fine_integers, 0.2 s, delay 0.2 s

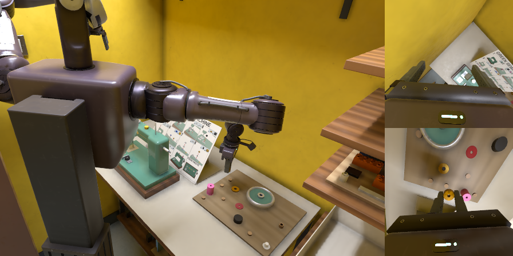R 317 -472 132, 0 0 -100, -96 28 0, 25. L 601 213 554, 39 -1 -92, -1 -100 0, 110. Base. Camera -601 -372 822, 87 7 -48, 11 -99 6
31708,-47222,13154,18818,-25134,9,2455,60146,21276,55367,30745,-69,6200,11000,0,0,0

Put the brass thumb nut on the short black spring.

34108,-37794,15069,21778,-22599,-116,19,60138,21291,55364,30741,-68,6205,11000,-15,-12,1
